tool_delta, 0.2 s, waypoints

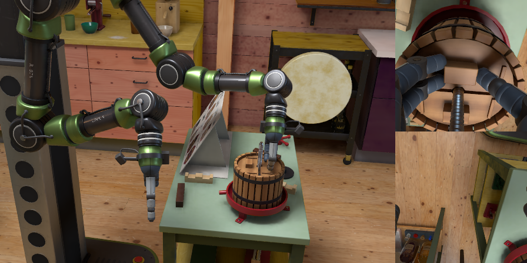R -104 668 965, 0 100 1, -9 -1 100, 126, tips 0 -75 146, 12 74 147, -12 74 147. L 235 687 1193, -1 100 1, -12 1 -99, 29, tips 0 23 145, 12 -23 147, -12 -23 147. Base. Camera 856, 1 44 90, 100 -2 0

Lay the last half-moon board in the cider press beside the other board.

R500500500500500500500i500500500m500500500 L500500504500500500485t500494498i500505499m500505499 B500500500
